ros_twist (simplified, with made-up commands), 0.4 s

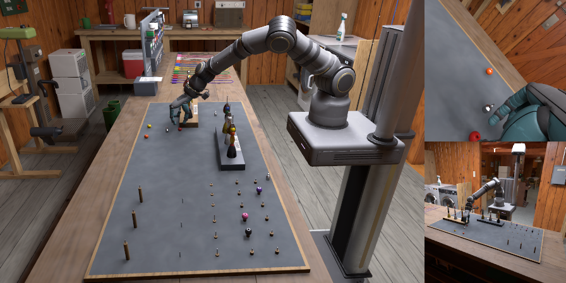R 601 -93 51, 0 0 -100, 100 9 0, 13, tips 13 21 105, 13 57 106, 5 37 63. Base. Camera 535 999 535, -5 -88 -46, -100 5 0

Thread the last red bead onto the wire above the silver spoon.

twist: {linear: {x: -0.002, y: -0.001, z: -0.045}, angular: {x: 0.00, y: 0.00, z: 0.00}}
gripper: {position: 0.010}
thumb: {thumb_x: 0.000, thumb_y: 0.010, thumb_z: 0.000}
index: {index_x: -0.001, index_y: -0.011, index_z: 0.000}
middle: {middle_x: 0.000, middle_y: 0.000, middle_z: 0.000}
cmd_vel: {linear: {x: 0.000, y: 0.000}, angular: {z: 0.000}}
